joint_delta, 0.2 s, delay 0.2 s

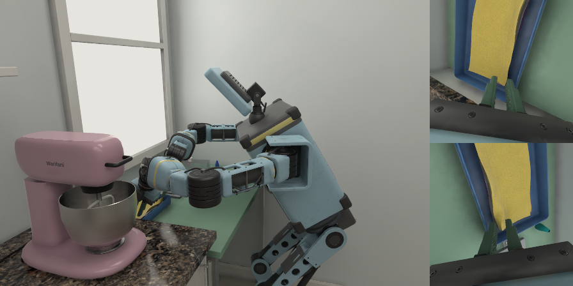R joints 122 6 -94 89 67 -92 13, 555 15 71, 40 -14 -91, 85 -30 42, 17. L joints 120 43 -92 99 74 -68 -51, 616 192 72, 40 -15 -91, -85 31 -42, 18. Torso joints 360. Base. Camera 283 1302 609, 2 -97 -24, -100 -1 -3

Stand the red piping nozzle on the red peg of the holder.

R530498517516532475508500 L526517517528524466503500 T501 B500500500
